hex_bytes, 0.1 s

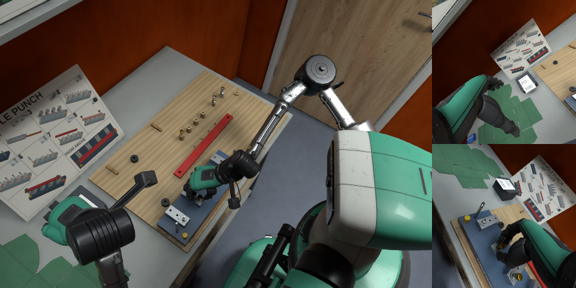R 26 879 395, -1 100 0, -100 -1 8, 23, tips 14 28 124, 24 66 126, 6 65 125, -10 42 59, -22 40 54. L -188 593 192, 0 100 0, 83 0 -56, 96, tips 15 12 123, 21 -106 124, 4 -106 125, -13 -107 122, -28 -104 102. Base. Camera 1813, 7 83 56, 100 -8 0

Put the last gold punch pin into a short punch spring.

800800800800800800BEB800800800800800800800800800800800800800800800800800800800800800000800800800800800800800800800800800800800800800800800800
